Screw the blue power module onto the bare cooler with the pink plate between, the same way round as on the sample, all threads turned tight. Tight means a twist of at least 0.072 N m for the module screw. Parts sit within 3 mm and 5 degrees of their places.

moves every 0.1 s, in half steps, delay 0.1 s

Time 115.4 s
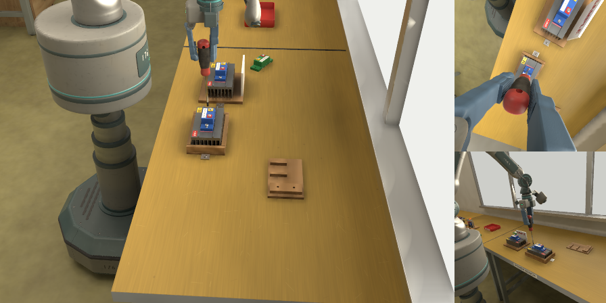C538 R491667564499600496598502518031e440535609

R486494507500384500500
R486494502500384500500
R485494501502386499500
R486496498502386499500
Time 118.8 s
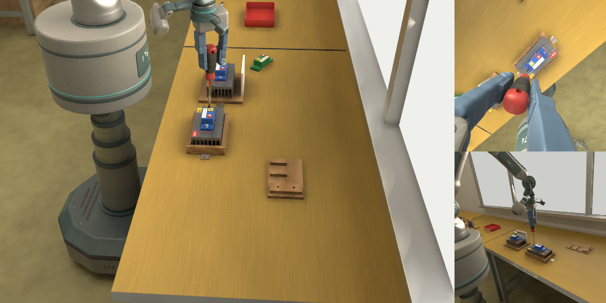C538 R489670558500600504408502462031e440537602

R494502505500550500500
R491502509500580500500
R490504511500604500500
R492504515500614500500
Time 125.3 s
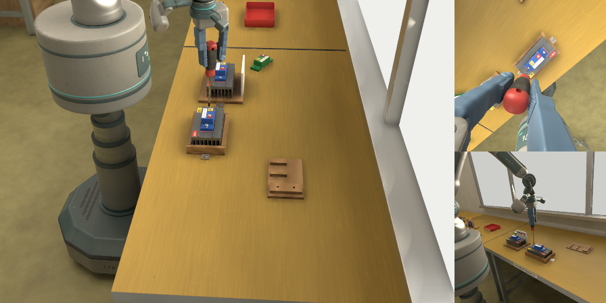C538 R489667557500600505407502462031e439536603

R498506505
R496506506
R497506504
R497506504500502500500
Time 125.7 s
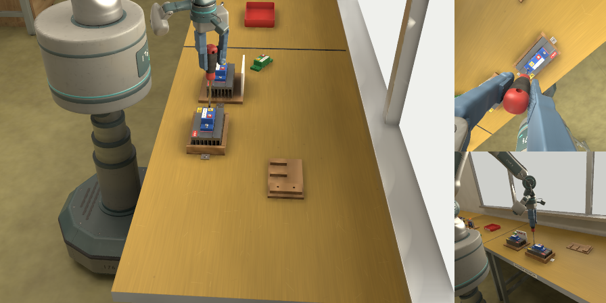C538 R489670558501600504407502462031e440537602

R495502504500520500500
R492502506500546500500
R490502507500574500500
R489502510500596500500
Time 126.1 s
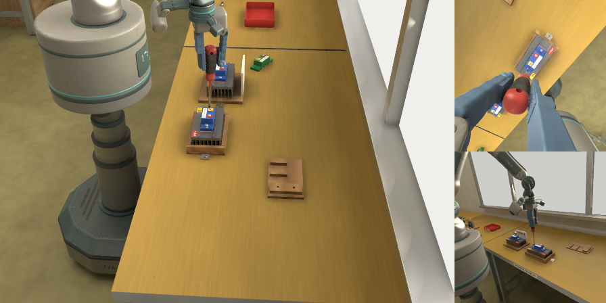C538 R488670558502600504401502485031e440537602

R491502513501606502500
R492502515501606502500
R494502516501606502500
R495502518502606499500
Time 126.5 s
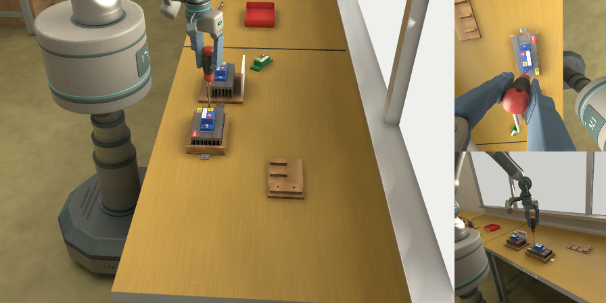C538 R487670560504600501419503558031e438535604

R499502516502606499500
R503502516503606501500
R507502514503608501500
R508502512502608499500
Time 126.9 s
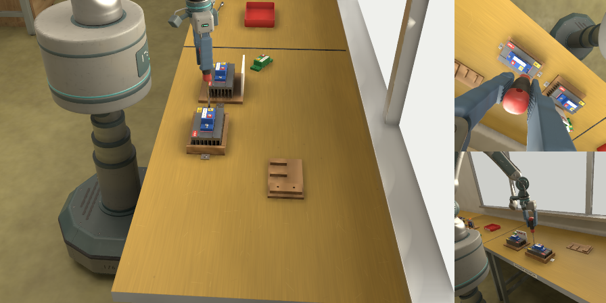C538 R488670563504600497485503599031e438534607

R509502509504606498500
R510502507503602496500
R508502507501584497500
R507502506499562498500
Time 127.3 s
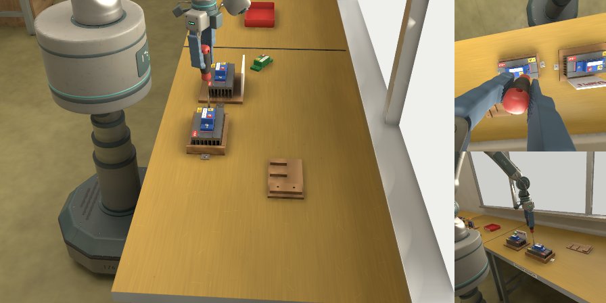C538 R490670564501600496558502581031e439535608

R504502503501534497500
hold
hold
hold
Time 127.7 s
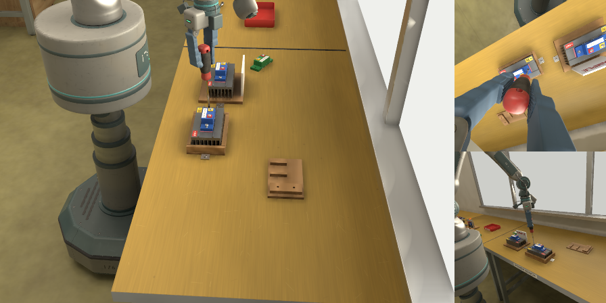C538 R491670564501600496574502567031e440535608

R501502502502520499500
R503502501501542497500
R506502499499566498500
R508502498499584498500
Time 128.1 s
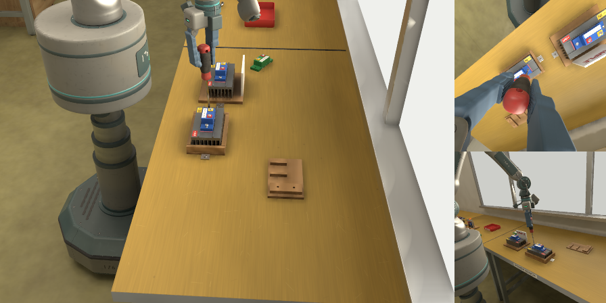C538 R491670564500600496586502551031e441535608

R508502494500592500500
R506502493499592498500
R503502492497592499500
R500502491497590499500
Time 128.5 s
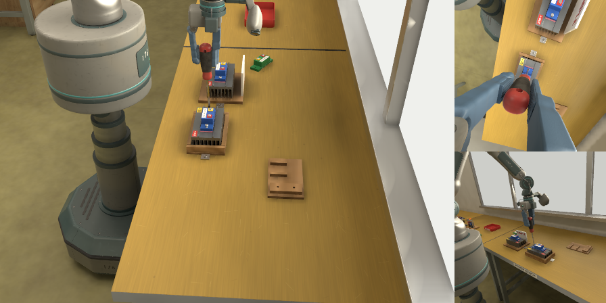C538 R493670563497600498599502485031e443537606

R500502491498576501500
R497502495498554501500
R496502497498530501500
hold
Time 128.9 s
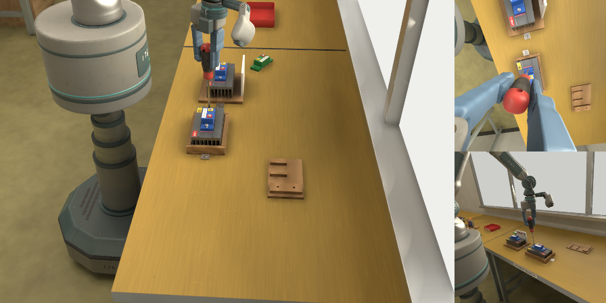C538 R494670561497600499581502441031e444538604

hold
hold
R495502498496522502500
R496502495496548502500
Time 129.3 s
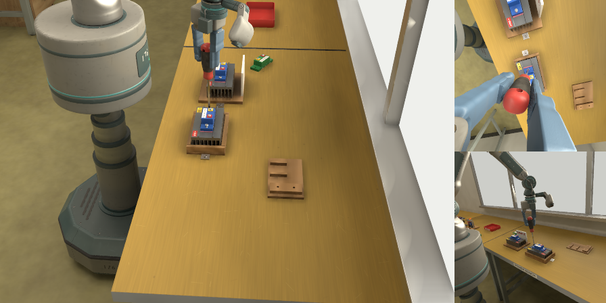C538 R494670561497600500578502438031e444538604

R492502493498574501500
R491502491498592501500
R490502493499584503500
R491502495499562503500
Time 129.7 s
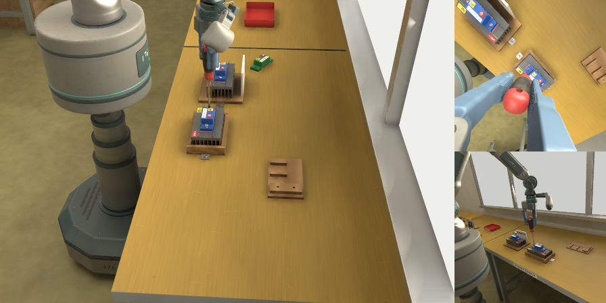C538 R493670559497600502534502406031e444538603

R493502499499534503500
R494502501499514503500
R495502503
hold
